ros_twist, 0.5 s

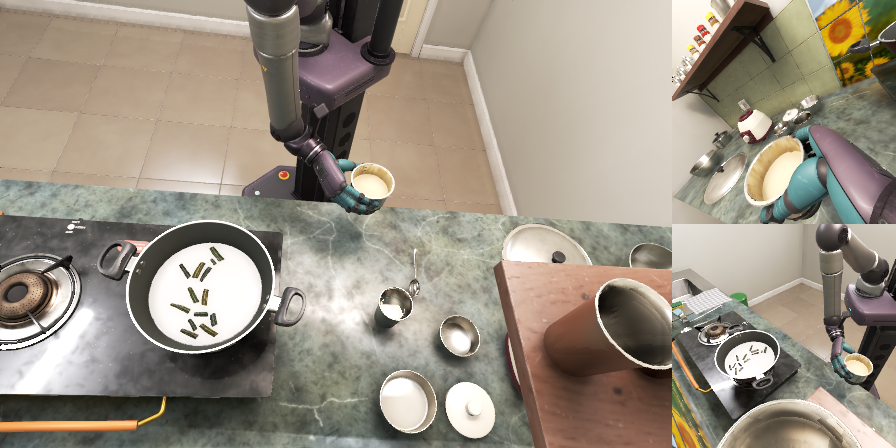R 187 383 997, -67 66 -34, 70 71 0, 85, tips 14 -7 124, 20 94 126, 4 92 126, -13 92 122, -28 90 109. Camera 705 640 1724, -45 -28 -85, -70 70 14

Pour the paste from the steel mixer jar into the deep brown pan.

twist: {linear: {x: 0.163, y: -0.040, z: 0.154}, angular: {x: -0.01, y: 0.00, z: -0.49}}
gripper: {position: 0.071}
thumb: {thumb_x: 0.000, thumb_y: -0.002, thumb_z: 0.002}
index: {index_x: 0.000, index_y: 0.000, index_z: 0.000}
middle: {middle_x: 0.000, middle_y: 0.000, middle_z: 0.000}
ring: {ring_x: 0.000, ring_y: 0.000, ring_z: 0.000}
little: {little_x: 0.000, little_y: 0.000, little_z: 0.000}
